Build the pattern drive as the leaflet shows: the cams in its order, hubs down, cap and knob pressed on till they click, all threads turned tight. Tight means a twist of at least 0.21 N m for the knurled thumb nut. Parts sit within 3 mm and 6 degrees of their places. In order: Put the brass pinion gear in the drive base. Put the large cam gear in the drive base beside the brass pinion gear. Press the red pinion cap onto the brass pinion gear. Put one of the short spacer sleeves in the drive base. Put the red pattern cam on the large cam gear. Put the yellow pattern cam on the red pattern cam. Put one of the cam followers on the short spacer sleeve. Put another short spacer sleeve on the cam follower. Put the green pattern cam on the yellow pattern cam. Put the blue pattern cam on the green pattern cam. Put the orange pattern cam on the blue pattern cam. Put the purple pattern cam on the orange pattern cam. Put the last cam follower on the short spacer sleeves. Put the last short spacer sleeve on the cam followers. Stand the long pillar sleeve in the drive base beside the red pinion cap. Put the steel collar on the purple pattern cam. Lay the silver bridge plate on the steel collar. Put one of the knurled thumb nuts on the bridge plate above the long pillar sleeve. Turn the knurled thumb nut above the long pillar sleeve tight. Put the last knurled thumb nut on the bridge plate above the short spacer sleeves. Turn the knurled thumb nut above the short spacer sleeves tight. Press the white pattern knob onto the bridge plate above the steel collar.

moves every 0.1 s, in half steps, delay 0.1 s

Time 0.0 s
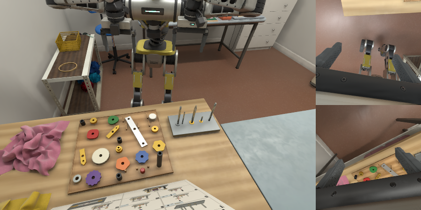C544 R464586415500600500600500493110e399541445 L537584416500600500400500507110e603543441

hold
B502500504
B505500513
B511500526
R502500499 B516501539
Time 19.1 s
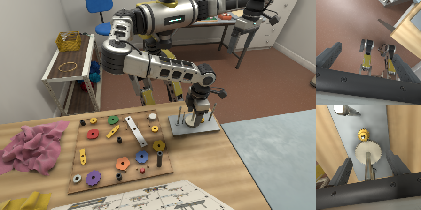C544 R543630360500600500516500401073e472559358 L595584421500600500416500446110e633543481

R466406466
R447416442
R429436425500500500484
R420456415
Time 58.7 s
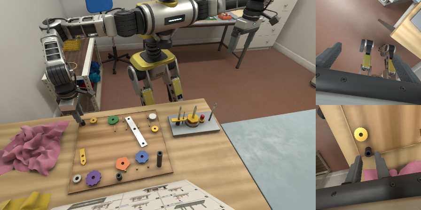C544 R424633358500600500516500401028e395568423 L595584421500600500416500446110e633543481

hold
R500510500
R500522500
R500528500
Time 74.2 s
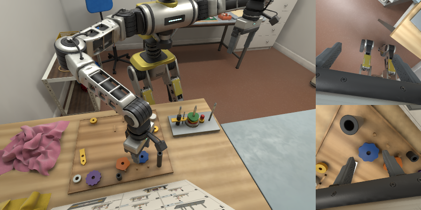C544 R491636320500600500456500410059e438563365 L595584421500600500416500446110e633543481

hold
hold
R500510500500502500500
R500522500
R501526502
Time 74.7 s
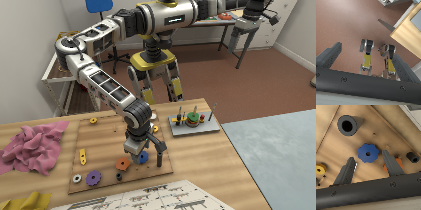C544 R491638320500600500455500411059e438564365 L595584421500600500416500446110e633543481

R503522500
R500512500
R500504500500500500460
R500500500500500500460
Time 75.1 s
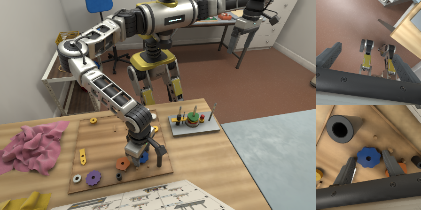C544 R491642320500600500455500411059e439565364 L595584421500600500416500446110e633543481

R500500500500500500460
R500500500500500500490
R500496500500500500490
R504478502500500500490
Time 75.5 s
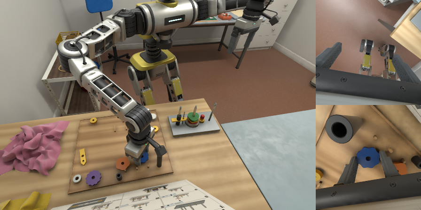C544 R491642320500600500455500411047e439565364 L595584421500600500416500446110e633543481

R513456508500498500500
R534434527500490500500
R558420547500482500500
R577418560500472500500e523468491
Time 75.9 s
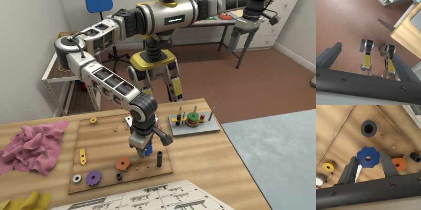C544 R496631324500600500460500409047e438563365 L595584421500600500416500446110e633543481

R586426569501460502500e541464485
R591436573501454502500
R595444575502452499500
R598450575502454499500
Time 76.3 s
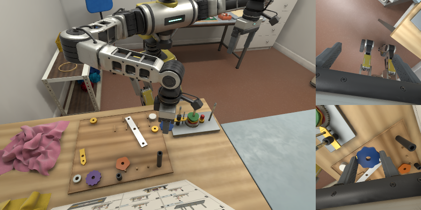C544 R515615339500600500489500401047e446556362 L595584421500600500416500445110e633543481

R599456577500460500500
R599468577500472500500e587474492
R591484573502484499500
R562510549
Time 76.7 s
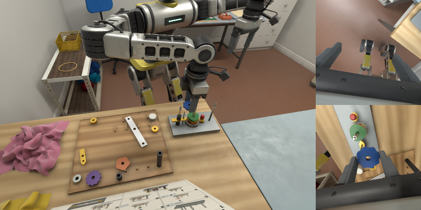C544 R537607355500600500515500401047e463550359 L595584421500600500416500446110e633543481

R530530525
R510524507
R502508503500500500500
hold
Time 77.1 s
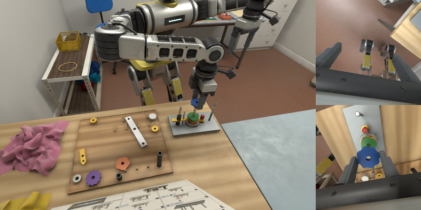C544 R543611361500600500516500401047e471551359 L595584421500600500416500446110e633543481

hold
R499504498
R499508498
R499514498
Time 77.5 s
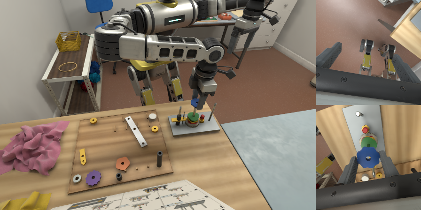C544 R543611361500600500516500401047e471551359 L595584421500600500416500446110e633543481

R499520498
R500520500
R500516500
R500510500
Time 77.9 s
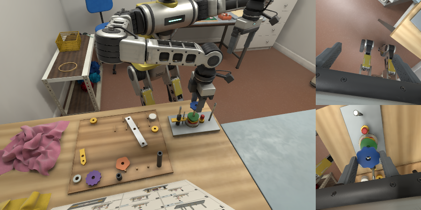C544 R543616361500600500516500401047e471554358 L595584421500600500416500446110e633543481

hold
hold
hold
R502512499
R502528499
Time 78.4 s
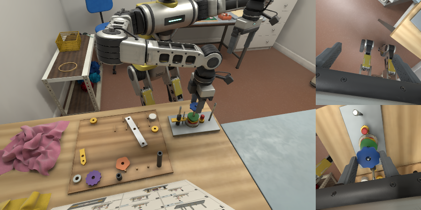C544 R543616361500600500516500401047e471554358 L595584421500600500416500446110e633543481

R500544500
R500550500
R500542500
R500528500
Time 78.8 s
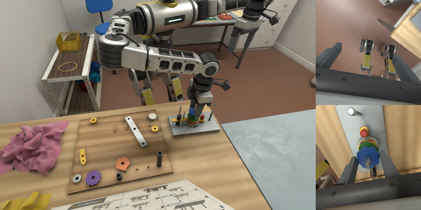C544 R543626361500600500516501401047e472559358 L595584421500600500416500446110e633543481

R500514500
hold
hold
hold
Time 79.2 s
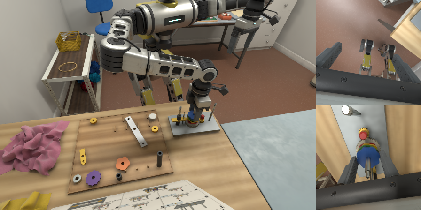C544 R543628361500600500516500401047e472560358 L595584421500600500416500446110e633543481

R500500500500500500515
hold
hold
hold
R500488500
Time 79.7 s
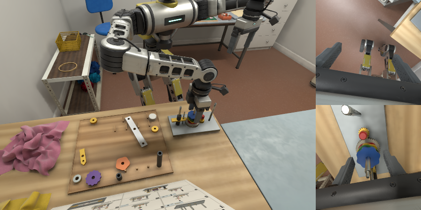C544 R543628360500600500516500401062e472560358 L595584421500600500416500446110e633543481

R500470500
R491444494500502500500
R476422483500504500500
R451424466500512500500
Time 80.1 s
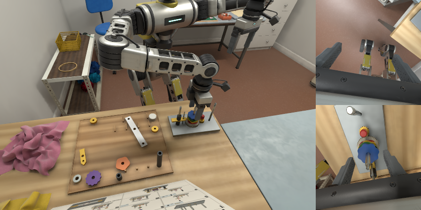C544 R542619360500600500515500401062e469555358 L595584421500600500416500446110e633543481

R423446447500522500500e427472508
R405476432500532500500
R398500430501540502500
R398516430501546502497
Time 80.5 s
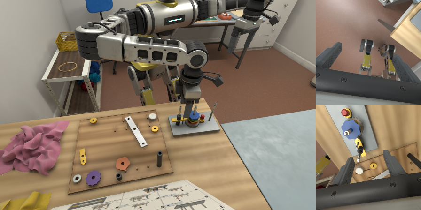C544 R527610349500600500500500400062e456552360 L595584421500600500416500446110e633543481

R400526429500550500500
R401534430498552501500
R402540432498550501500
R404544434500544500500
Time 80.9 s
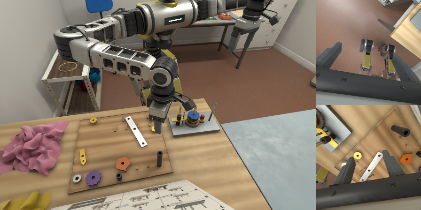C544 R503616332500600500460500409059e437557365 L595584421500600500416500446110e633543481

R404546434500536500500
R409550437498526501500e478514511
R417554442498514501500e486510508
R435550453
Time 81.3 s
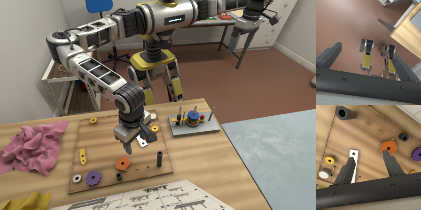C544 R482627318500600500439500421059e431561368 L595584421500600500416500446110e633543481

R460544472500502500500
R481530487
hold
R500502500
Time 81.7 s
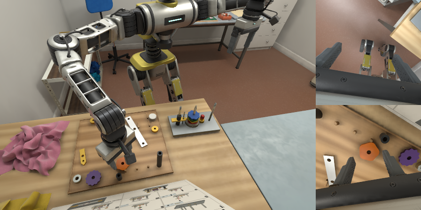C544 R474635313500600501437501422059e431563368 L595584421500600500416500446110e633543481

hold
hold
R500518500
R500534500
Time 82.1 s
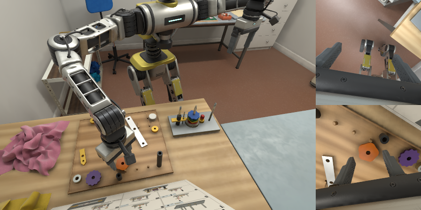C544 R474635313500600500437500422059e431563368 L595584421500600500416500446110e633543481

R500534500
R503524500
R501512502
R500504500498500501460
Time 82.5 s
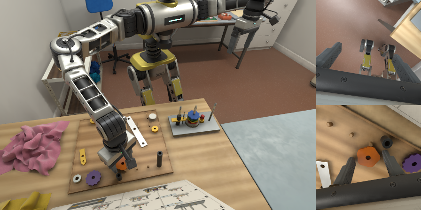C544 R474641313500600500437500422059e432565367 L595584421500600500416500446110e633543481

R499500498500500500460
R500500500500500500460
R500500500500500500490
R501496502500500500490
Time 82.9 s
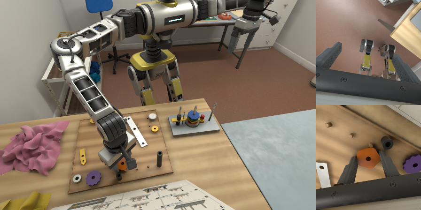C544 R474642313500600500437500422048e433565367 L595584421500600500416500446110e633543481

R506480505500500500490
R519462513500498500500
R546446531500492500500
R572436549500484500500
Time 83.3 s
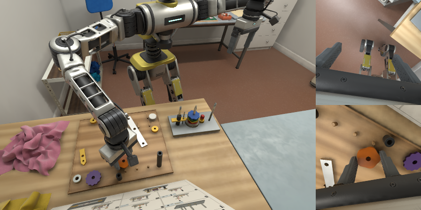C544 R476638314500600500438500422048e432564368 L595584421500600500416500446110e633543481

R590434561500472500500
R596438566502460499500e530472486
R599444570502450499500e539470482
R602448570500446500500e551476478
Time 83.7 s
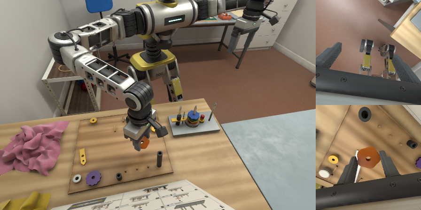C544 R494624327500600500455500411048e435559366 L595584421500600500416500445110e633543481

R603452572500444500500
R603456572501446502500
R605458572503452500500
R605464572502462499500
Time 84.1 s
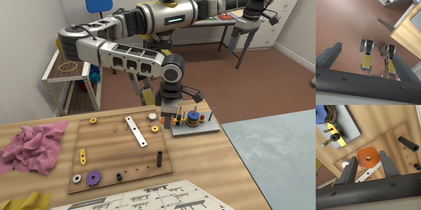C544 R520612344499600500499500400048e452553360 L595584421500600500416500446110e633543481

R602474570499476498500
R594486566500486500500e590484495
R565508547e563492499
R533526523
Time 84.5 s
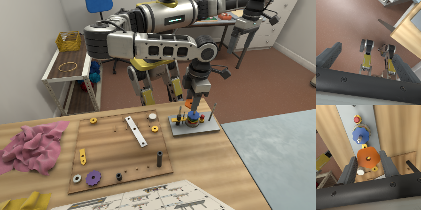C544 R541607359499600500517500401048e470550359 L595584421500600500416500446110e633543481

R512522506
hold
hold
hold
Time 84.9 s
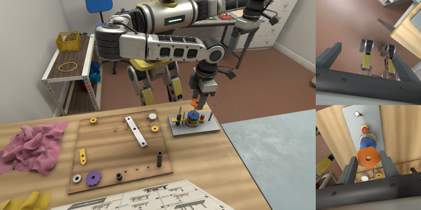C544 R543611360500600500516500401048e472551359 L595584421500600500416500446110e633543481

R500504500
R500508500
R500514500
R500520500
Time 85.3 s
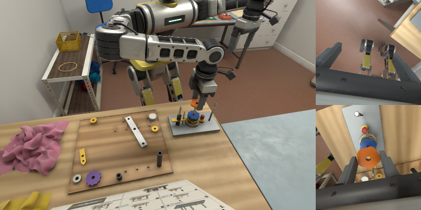C544 R543612360500600500516500401048e472552359 L595584421500600500416500446110e633543481

R500522500
R500516500
R501508502
hold
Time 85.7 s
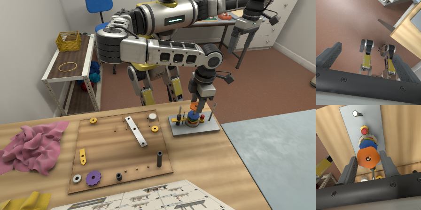C544 R543616361500600500516500401048e472553359 L595584421500600500416500446110e633543481

R500502500
hold
R500504500
R500520500
R500540500
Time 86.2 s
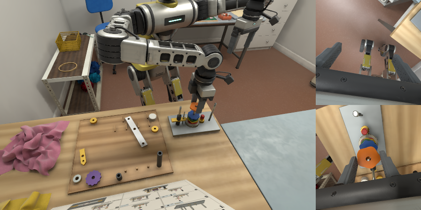C544 R543616361500600500516500401048e472553358 L595584421500600500416500446110e633543481

R500544500
R500538500
R500522500
R500508500
